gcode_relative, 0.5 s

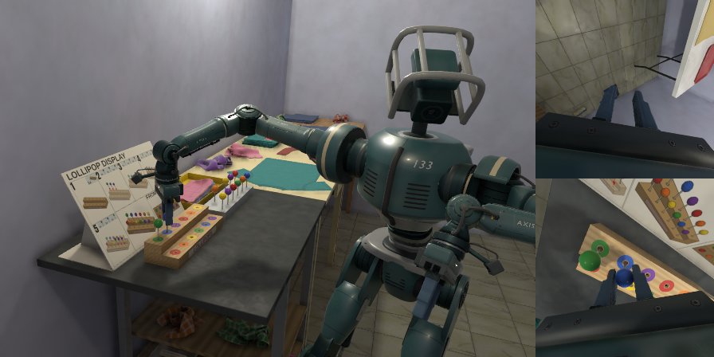R 437 -549 110, 0 0 -100, -35 -94 0, 25. L 409 217 182, 57 0 -82, 82 1 57, 28. Base. Camera 1122 424 659, -72 -62 -33, -67 74 7

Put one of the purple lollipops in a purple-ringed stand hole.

T1 G91 G1 X-0.1 Y-0.1 Z3.9 A0.0 B0.0 C0.0 S40.2
